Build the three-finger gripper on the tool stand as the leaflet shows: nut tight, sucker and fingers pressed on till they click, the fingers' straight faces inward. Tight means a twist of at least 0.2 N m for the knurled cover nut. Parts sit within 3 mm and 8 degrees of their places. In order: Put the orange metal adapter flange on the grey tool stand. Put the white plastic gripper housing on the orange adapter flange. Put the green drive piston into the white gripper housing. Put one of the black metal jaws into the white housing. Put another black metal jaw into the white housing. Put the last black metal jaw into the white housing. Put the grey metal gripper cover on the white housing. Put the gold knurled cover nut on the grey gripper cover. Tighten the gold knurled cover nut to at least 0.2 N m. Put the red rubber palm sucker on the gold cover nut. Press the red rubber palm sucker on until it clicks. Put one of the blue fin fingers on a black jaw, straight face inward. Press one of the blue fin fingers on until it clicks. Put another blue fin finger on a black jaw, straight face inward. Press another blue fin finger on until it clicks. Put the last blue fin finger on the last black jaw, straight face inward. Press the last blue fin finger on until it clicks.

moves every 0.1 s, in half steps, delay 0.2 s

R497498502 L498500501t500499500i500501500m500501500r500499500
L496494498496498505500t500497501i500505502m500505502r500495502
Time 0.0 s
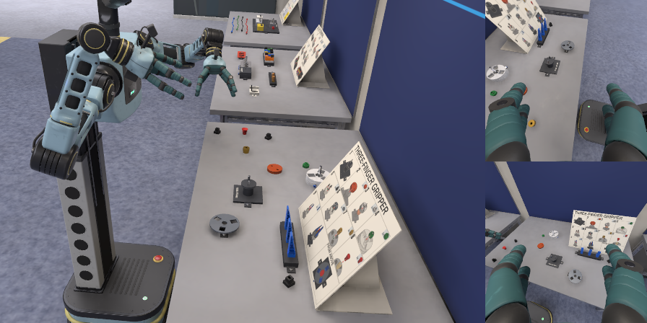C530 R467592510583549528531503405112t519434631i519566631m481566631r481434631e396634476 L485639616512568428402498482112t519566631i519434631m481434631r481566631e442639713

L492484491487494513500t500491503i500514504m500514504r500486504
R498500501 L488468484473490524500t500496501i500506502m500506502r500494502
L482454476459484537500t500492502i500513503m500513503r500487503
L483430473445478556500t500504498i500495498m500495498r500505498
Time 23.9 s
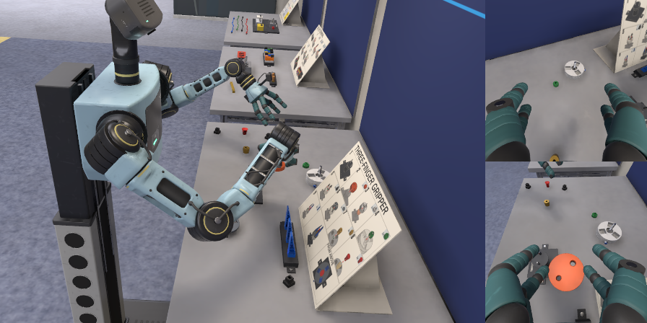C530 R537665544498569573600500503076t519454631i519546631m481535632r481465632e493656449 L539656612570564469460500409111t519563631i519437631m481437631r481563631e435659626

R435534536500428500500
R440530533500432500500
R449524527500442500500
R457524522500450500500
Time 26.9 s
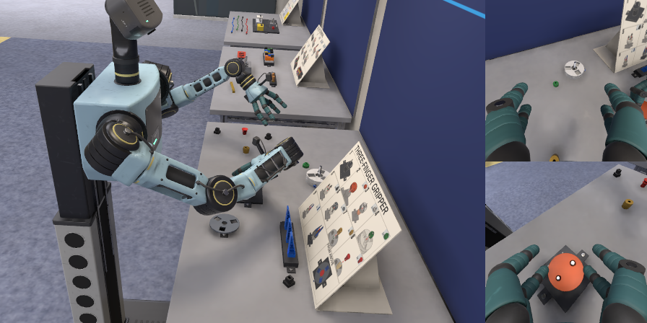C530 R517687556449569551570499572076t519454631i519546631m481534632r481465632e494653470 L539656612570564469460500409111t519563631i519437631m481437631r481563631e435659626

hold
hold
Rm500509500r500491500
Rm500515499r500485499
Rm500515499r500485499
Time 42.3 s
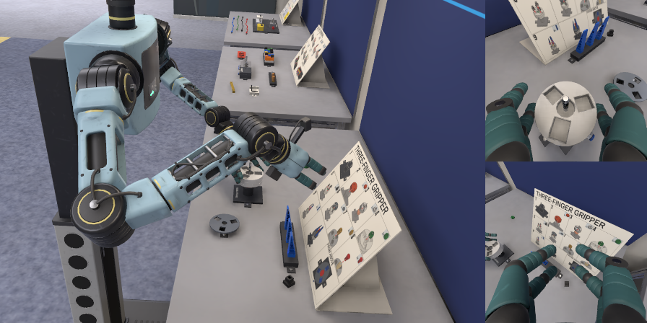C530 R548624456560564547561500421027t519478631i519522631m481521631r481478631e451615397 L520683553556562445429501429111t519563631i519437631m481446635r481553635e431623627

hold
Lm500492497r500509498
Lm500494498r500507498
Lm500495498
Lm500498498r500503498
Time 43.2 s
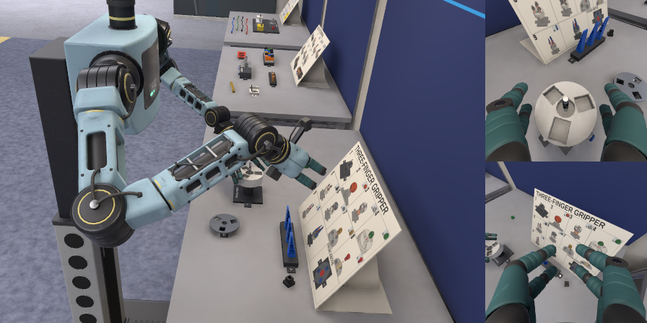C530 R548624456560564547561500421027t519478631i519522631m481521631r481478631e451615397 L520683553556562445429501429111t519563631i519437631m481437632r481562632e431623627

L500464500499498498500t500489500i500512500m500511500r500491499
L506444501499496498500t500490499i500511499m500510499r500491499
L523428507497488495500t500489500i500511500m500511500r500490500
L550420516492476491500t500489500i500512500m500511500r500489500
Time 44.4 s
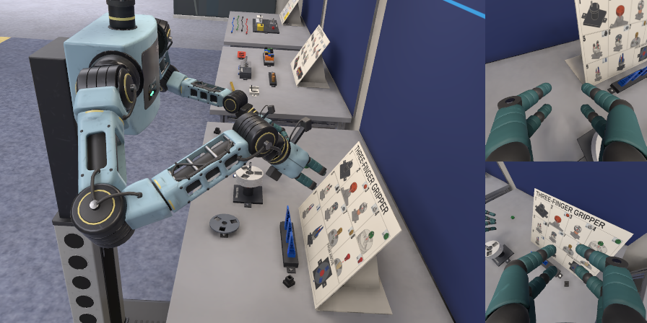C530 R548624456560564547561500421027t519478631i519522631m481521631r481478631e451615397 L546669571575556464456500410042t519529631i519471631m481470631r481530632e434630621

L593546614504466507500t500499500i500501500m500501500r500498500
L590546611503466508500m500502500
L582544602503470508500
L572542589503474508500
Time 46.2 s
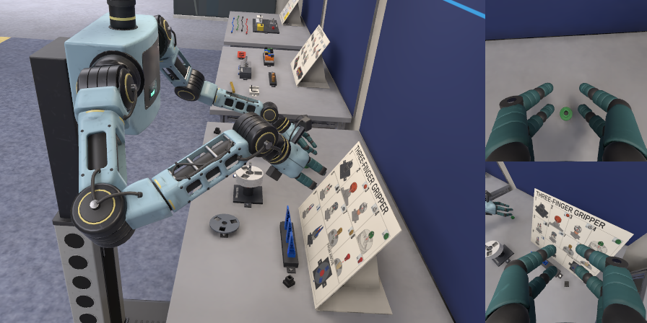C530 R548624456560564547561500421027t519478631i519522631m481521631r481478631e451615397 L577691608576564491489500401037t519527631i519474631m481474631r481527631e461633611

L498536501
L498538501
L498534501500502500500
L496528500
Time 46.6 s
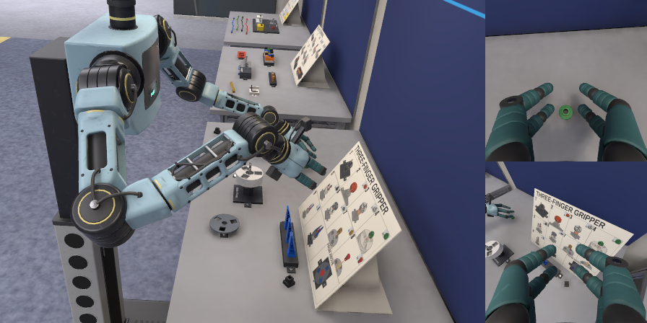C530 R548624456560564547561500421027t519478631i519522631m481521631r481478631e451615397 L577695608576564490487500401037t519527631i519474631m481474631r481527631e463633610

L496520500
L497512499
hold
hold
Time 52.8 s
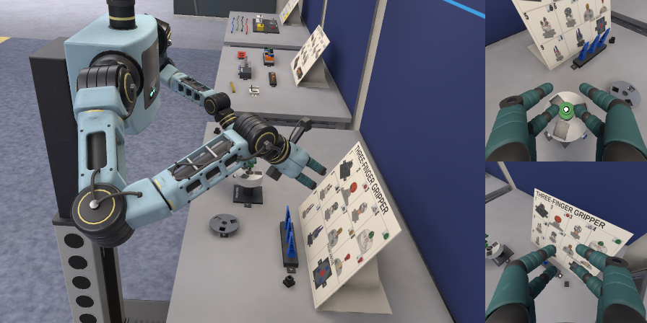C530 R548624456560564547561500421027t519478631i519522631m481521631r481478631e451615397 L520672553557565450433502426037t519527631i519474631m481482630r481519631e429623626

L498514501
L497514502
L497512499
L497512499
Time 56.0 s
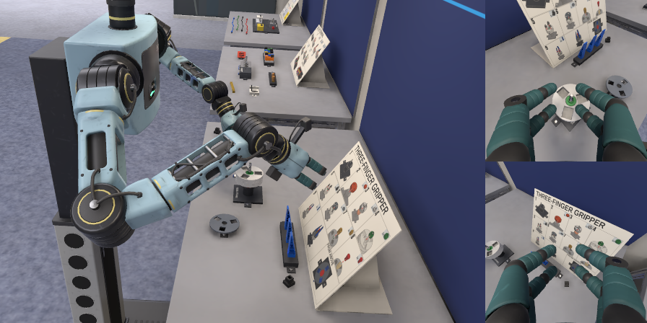C530 R548624456560564547561500421027t519478631i519522631m481521631r481478631e451615397 L515665562555565448430502428027t519521631i519479631m481478631r481522631e428609635

L463512618505500504500e391502473
L462518644508494505500e362548445
L462524654506488506500e367574423
L465530656506482506500e396588412
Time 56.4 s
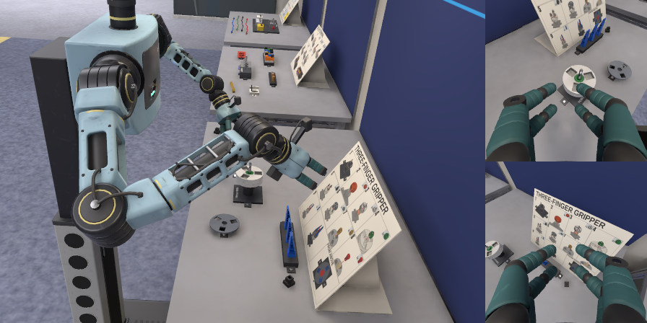C530 R548624456560564547561501421027t519478631i519522631m481521631r481478631e451615397 L510666578552568448428501430028t519522631i519478631m481478631r481522631e422595638

L470532653504478507500e425592410
L469534651504474507500e453596409
L465534652503474505500e475588419
L459532650502474503500e491560444
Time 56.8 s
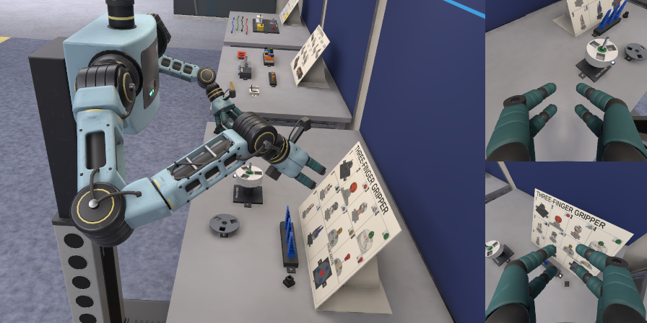C530 R548623456560564547561500421027t519478631i519522631m481521631r481478631e451615397 L504670605554571455435501424028t519522631i519478631m481478631r481522631e402609625

L455530651502474503500
L452528650502476503500
L453526652501478502500
L454522649501480502500
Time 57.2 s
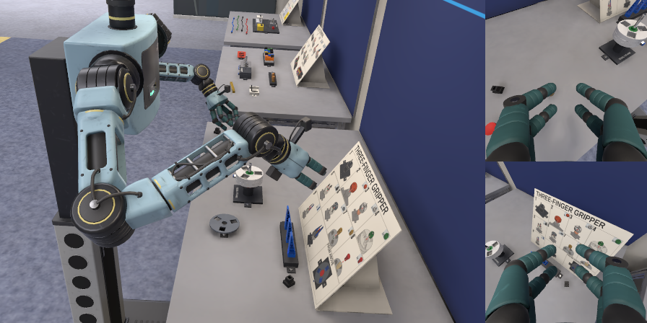C530 R548624456560564547561500421027t519478631i519522631m481521631r481478631e451615397 L498675630559572464447501415028t519522631i519478631m481478631r481522631e400620615

L455522643501480502500
L460522629501482502500
L466524611503486501500
L475528584503490501500
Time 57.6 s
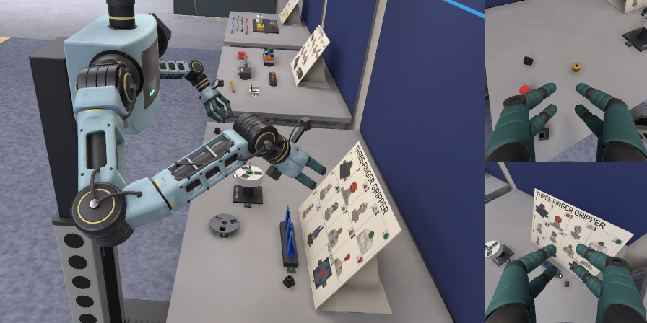C530 R548624456560564547561500421027t519478631i519522631m481521631r481478631e451615397 L491679655562573470456500410028t519522631i519478631m481478631r481522631e404621617

L482534558503492501500
L488534533
L492530514
L495520503
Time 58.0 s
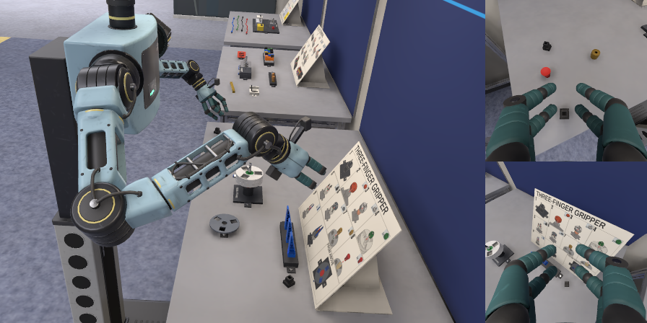C530 R548624456560564547561500421027t519478631i519522631m481521631r481478631e451615397 L487684669564572473461500408028t519522631i519478631m481478631r481522631e412621622

L497512499
hold
hold
hold
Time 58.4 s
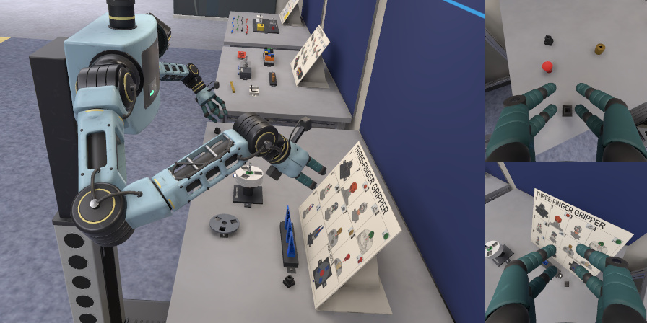C530 R548624456560564547561500421027t519478631i519522631m481521631r481478631e451615397 L487688670564573474462500407028t519522631i519478631m481478631r481522631e414622622

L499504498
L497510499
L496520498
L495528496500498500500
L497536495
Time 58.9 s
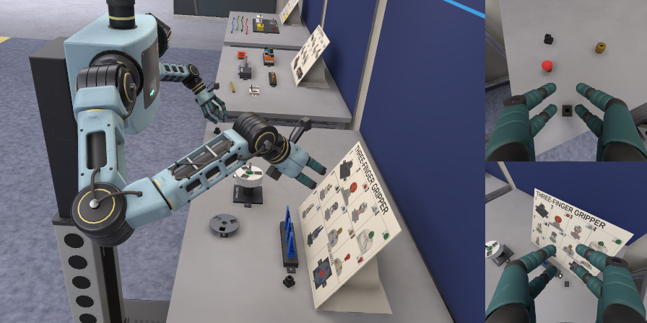C530 R548624456560564547561500421027t519478631i519522631m481521631r481478631e451615397 L487689670564573475462501407028t519522631i519478631m481478631r481522631e415623622

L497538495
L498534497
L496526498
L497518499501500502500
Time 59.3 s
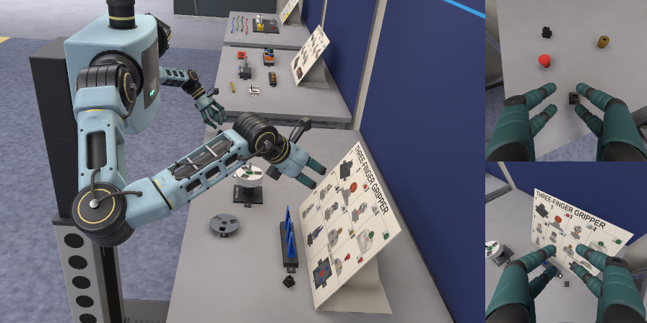C530 R548624456560564547561500421027t519478631i519522631m481521631r481478631e451615397 L486695669564573475463500407028t519522631i519478631m481478631r481522631e417625621

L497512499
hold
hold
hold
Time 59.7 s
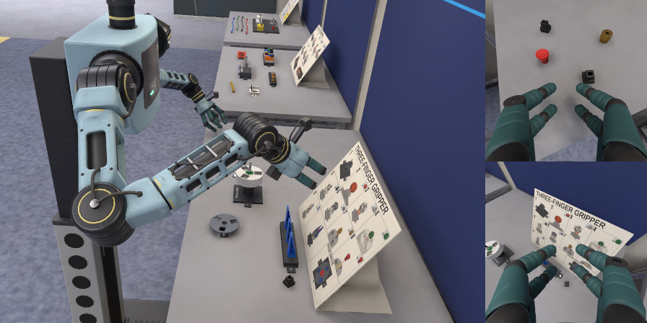C530 R548624456560564547561500421027t519478631i519522631m481521631r481478631e451615397 L486698669563573475463500407028t519522631i519478631m481478631r481522631e419626621

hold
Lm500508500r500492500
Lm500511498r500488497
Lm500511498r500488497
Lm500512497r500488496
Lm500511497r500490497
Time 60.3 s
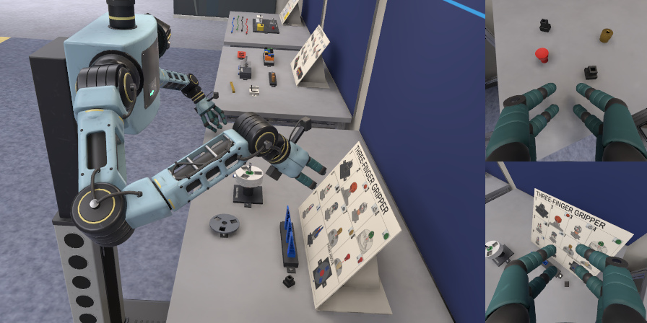C530 R548624456560564547561500421027t519478631i519522631m481521631r481478631e451615397 L486699669563573475463500407028t519522631i519478631m481483631r481517631e420626621

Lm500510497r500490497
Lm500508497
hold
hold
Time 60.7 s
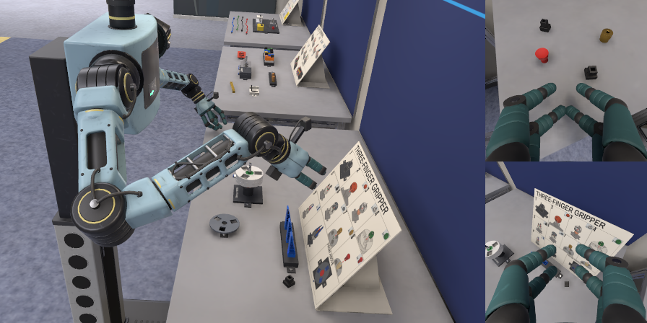C530 R548624456560564547561500421027t519478631i519522631m481521631r481478631e451615397 L486698669563573475463500407028t519522631i519478631m481494628r481506628e420626621

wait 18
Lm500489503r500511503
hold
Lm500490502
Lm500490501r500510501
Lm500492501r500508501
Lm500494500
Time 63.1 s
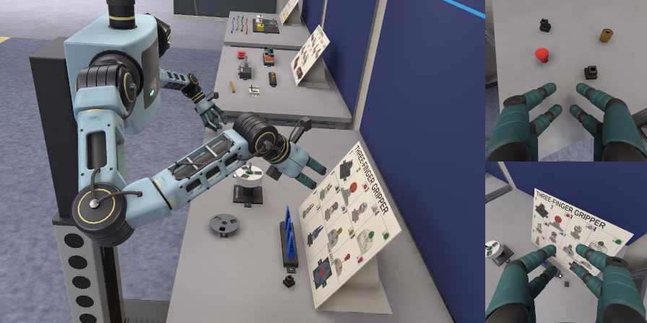C530 R548624456560564547561500421027t519478631i519522631m481521631r481478631e451615397 L486698669563573475463500407028t519522631i519478631m481485631r481515630e420626621

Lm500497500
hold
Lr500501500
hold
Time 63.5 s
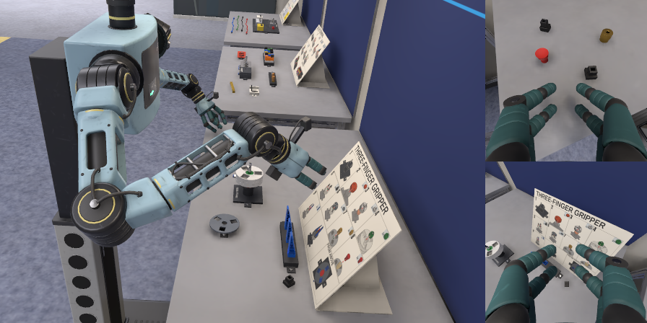C530 R548624456560564547561500421027t519478631i519522631m481521631r481478631e451615397 L486698669563573475463500407028t519522631i519478631m481478631r481522631e420626621

hold
L499488498m500501500r500499500
L499472498
L499450498e467480504
L497436499e461474505
L499440498
L500454500
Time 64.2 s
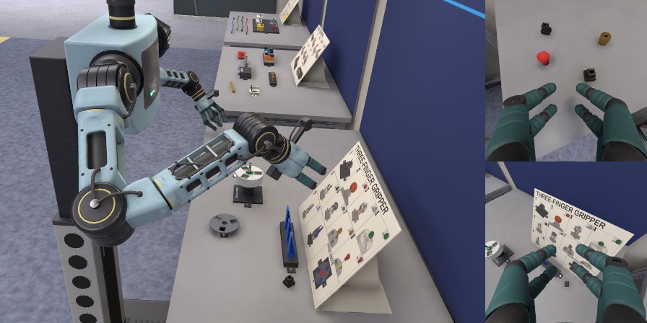C530 R548624456560564547561500421027t519478631i519522631m481521631r481478631e451615397 L486695669563573475463501407028t519522631i519478631m481478631r481522631e417625621

L500480500
L500498500
L499508498
L499508498
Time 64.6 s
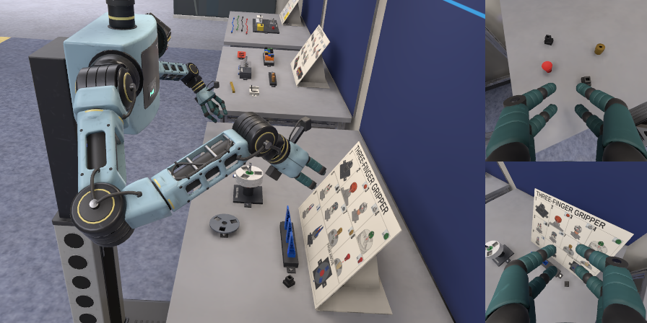C530 R548624456560564547561500421027t519478631i519522631m481521631r481478631e451615397 L486687669563574475463501407028t519522631i519478631m481479631r481522631e413621622

hold
hold
hold
L502496492499500498500
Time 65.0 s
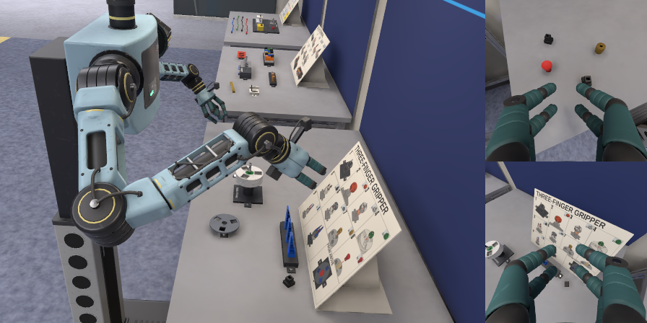C530 R548624456560564547561500421027t519478631i519522631m481521631r481478631e451615397 L486688669563573475463500407028t519522631i519478631m481479631r481522631e413622622

L508494483499498498500
L520492464498496497500
L529488449497494495500
L536484433497494492500
L540480428497492492500
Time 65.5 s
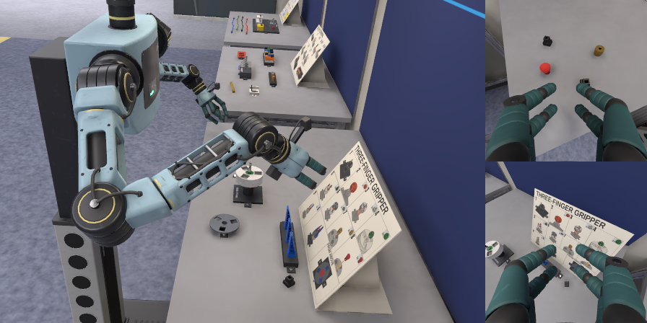C530 R548624456560564547561500421027t519478631i519522631m481521631r481478631e451615397 L488688667564573475464500407028t519522631i519478631m481479631r481522631e412623621

L536476433497494492500
L530480446496494493500
L521496461
L511516476498498497500
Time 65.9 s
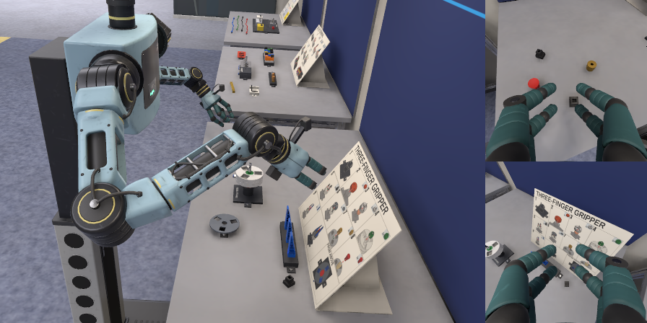C530 R548624456560564547561500421027t519478631i519522631m481521631r481478631e451615397 L495685656568570477468500405028t519522631i519478631m481479631r481522631e407625616

L505524490
L501522497
L499514498
hold
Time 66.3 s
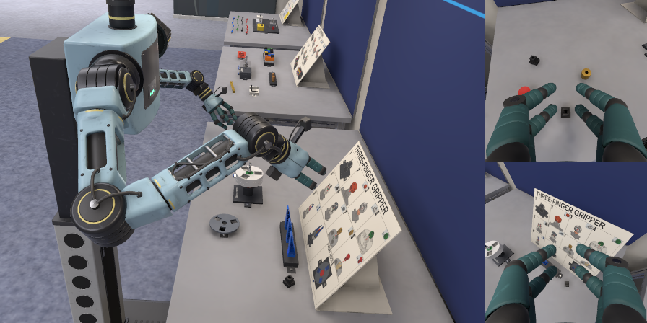C530 R548624456560564547561500421027t519478631i519522631m481521631r481478631e451615397 L498686651569568478470500405028t519522631i519478631m481479631r481522631e406626613

L497502499
hold
hold
L497504499
L497510499
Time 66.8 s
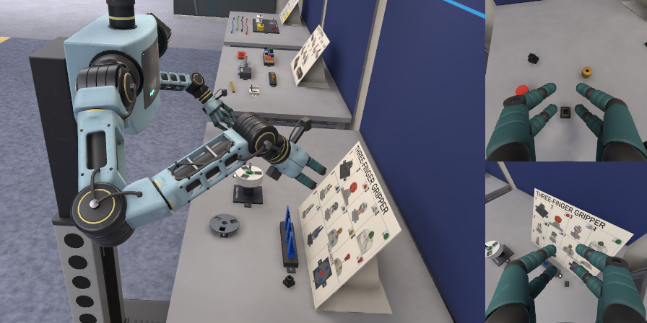C530 R548624456560564547561500421027t519478631i519522631m481521631r481478631e451615397 L498688651570568478470500405028t519522631i519478631m481479631r481522631e407627613

L497520499
L500528500e510506501
L500536500502500499500
L497538499
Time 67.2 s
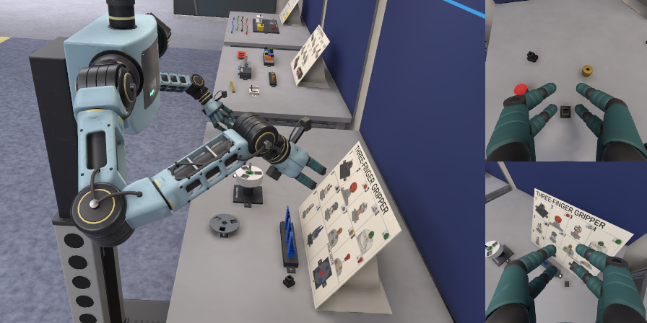C530 R548624456560564547561500421027t519478631i519522631m481521631r481478631e451615397 L498690651570568478470500405028t519522631i519478631m481479631r481522631e407628613

L497534499
L497528499
L497520499
L498512501
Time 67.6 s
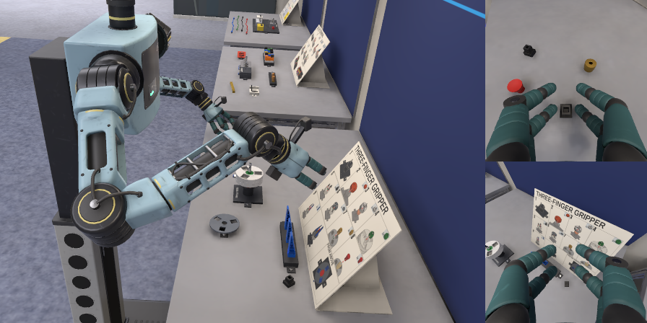C530 R548624456560564547561500421027t519478631i519522631m481521631r481478631e451615397 L498696651570568478469500405028t519522631i519478631m481479631r481522631e410630612

L497506499
hold
hold
hold
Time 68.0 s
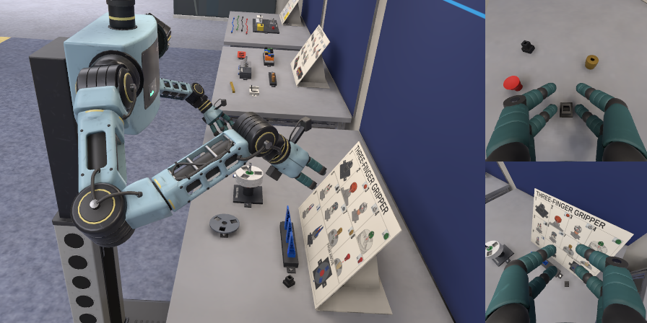C530 R548624456560564547561500421027t519478631i519522631m481521631r481478631e451615397 L498698651570568478470500405028t519522631i519478631m481479631r481522631e411631612

Lm500508500r500491500
Lm500512497r500487497
Lm500512497r500487496
Lm500512496r500487495
Lm500512495r500487494
Lm500513495r500487494
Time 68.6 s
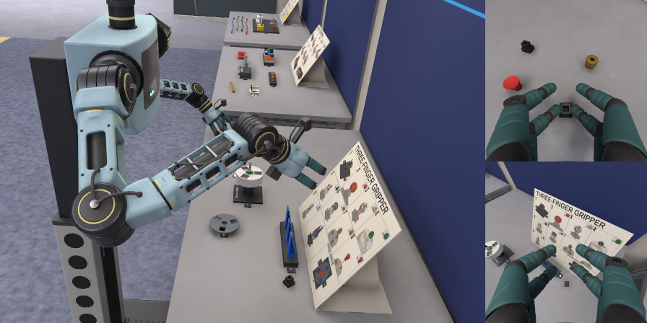C530 R548624456560564547561500421027t519478631i519522631m481521631r481478631e451615397 L498698651570568478470501405028t519522631i519478631m481486630r481513630e411631612

hold
hold
hold
L499490498
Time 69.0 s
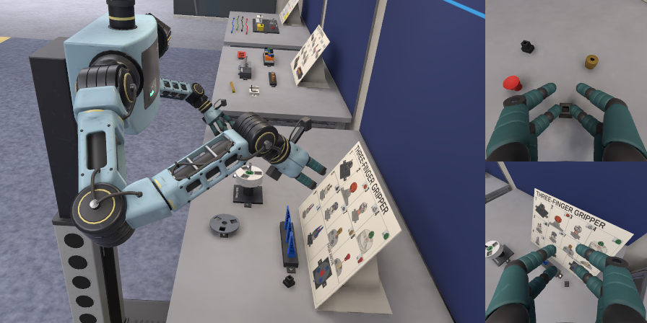C530 R548624456560564547561500421027t519478631i519522631m481521631r481478631e451615397 L498698651570568478470500405028t519522631i519478631m481486630r481512630e411631612

L500480493500502500500
L504470472500506500500
L508464445500514500500
L517464409500522500500
L522466380500528500500
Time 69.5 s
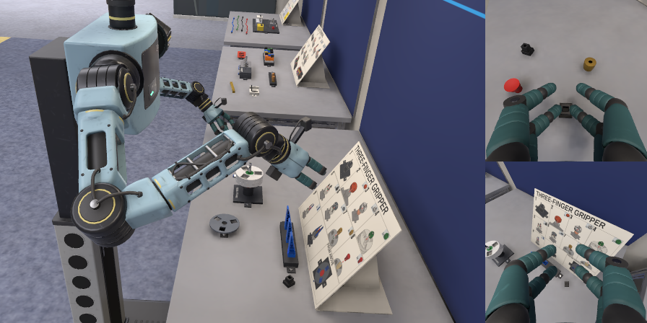C530 R548624456560564547561500421027t519478631i519522631m481521631r481478631e451615397 L498696650570568477469501405028t519522631i519478631m481486630r481512630e410630612

L525466362500532500500e475488494
L526464352500534500500e481486500
L528460348499536498500
L528458348497536499500
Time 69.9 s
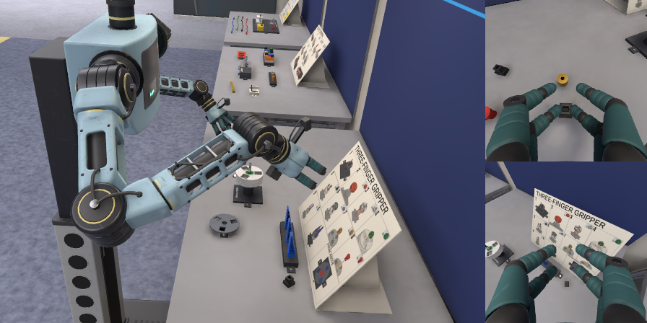C530 R548624456560564547561500421027t519478631i519522631m481521631r481478631e451615397 L502690632565569469456501410028t519522631i519478631m481486630r481512630e405628610

L526454349497536499500
L526452349497536499500
L526448349497536499500
L526448352499536498500
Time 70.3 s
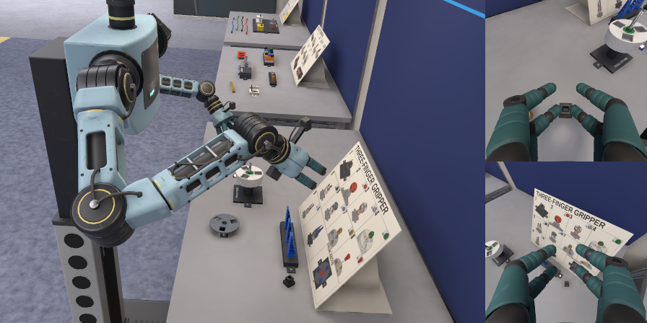C530 R548624456560564547561500421027t519478631i519522631m481521631r481478631e451615397 L507684607558569456439501421028t519522631i519478631m481486630r481512630e403626611

L526448356499534498500
L524452365499532498500
L521460379497530499500
L518470397497526499500
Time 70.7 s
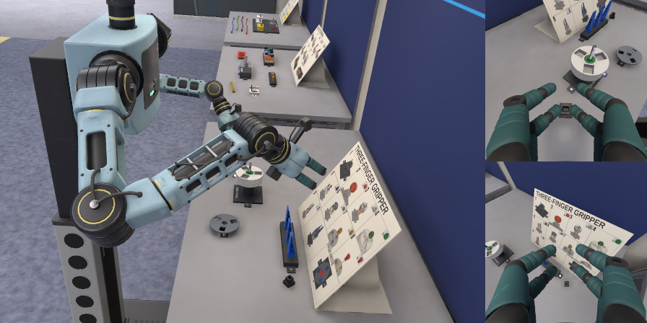C530 R548624456560564547561500421027t519478631i519522631m481521631r481478631e451615397 L511675581548569446424501435028t519522631i519478631m481486630r481512630e409627614

L512488422498520501500
L508504445500514500500
L504516469
L500518486499504498500
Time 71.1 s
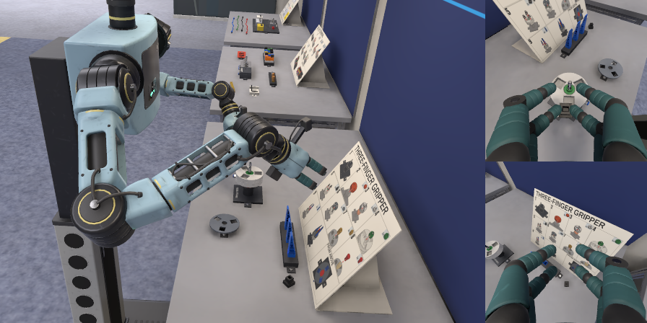C530 R548624456560564547561500421027t519478631i519522631m481521631r481478631e451615397 L515670562539569439415501447028t519522631i519478631m481486630r481512629e419631615

L500514496
hold
L498504501
hold
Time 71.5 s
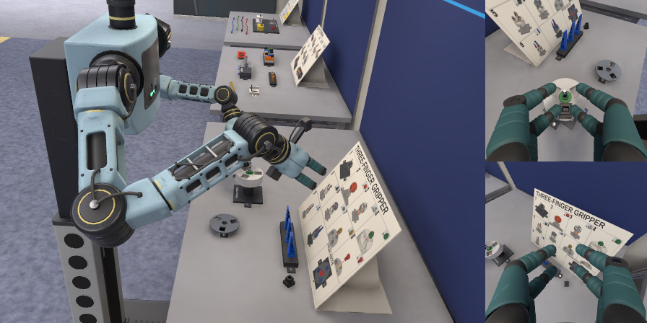C530 R548624456560564547561500421027t519478631i519522631m481521631r481478631e451615397 L515673558537568437413501450028t519522631i519478631m481486630r481512629e421633614

hold
hold
L498502501
L498504501498498497500
L499508503499496494500
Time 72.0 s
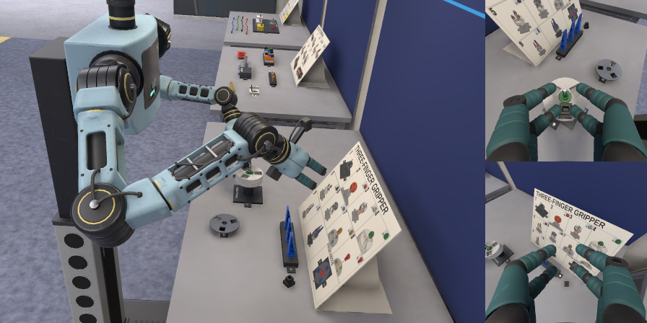C530 R548624456560564547561500421027t519478631i519522631m481521631r481478631e451615397 L515673558537568437413501450028t519522631i519478631m481486630r481512629e421633614

L498508504499496494500
L497510502499496494500
L498510501
L498512501
